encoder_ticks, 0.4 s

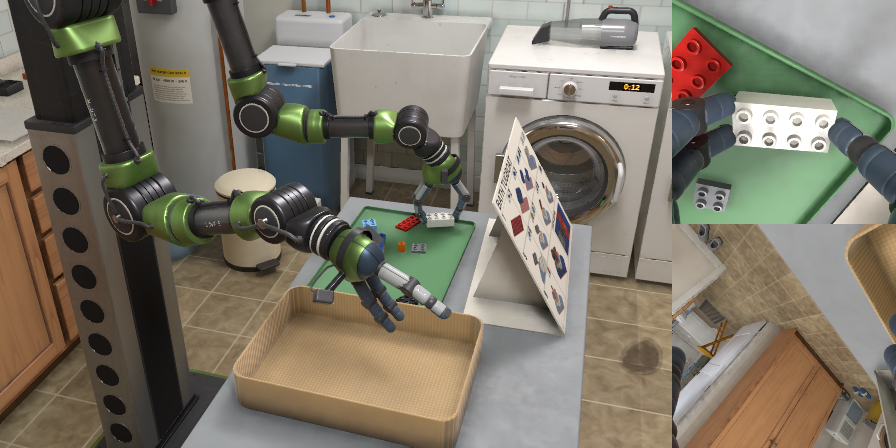R joints 18 6 105 -4 -29 -153, 676 -381 1058, 72 1 -69, -59 53 -60, 126, tips 0 -75 146, 12 74 147, -12 74 147. L joints 8 7 86 -10 -53 -164, 570 307 838, 0 0 -100, 94 35 0, 57, tips 0 37 144, 12 -38 146, -12 -38 146. Torso joints 712. Base. Camera 871 -1201 1676, -30 82 -49, 94 33 -3
2251,2117,3240,2006,1717,306,126,0,-75,146,12,74,147,-12,74,147,2142,2126,3021,1934,1442,177,57,0,37,144,12,-38,146,-12,-38,146,712,0,0,2048

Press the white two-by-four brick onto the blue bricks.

2251,2117,3241,2007,1718,306,126,0,-75,146,12,74,147,-12,74,147,2029,1995,3247,1907,1339,214,43,0,10,138,12,-15,142,-12,-15,142,712,0,0,2048
